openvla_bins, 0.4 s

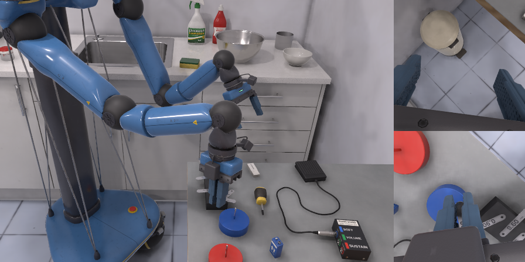R 52 174 870, -6 93 37, -77 -27 57, 12. L 185 -44 1230, 42 88 22, -78 47 -41, 94. Camera 1545, 4 -85 -52

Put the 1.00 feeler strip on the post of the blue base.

123 141 115 123 177 159 0 128 128 128 128 128 128 255
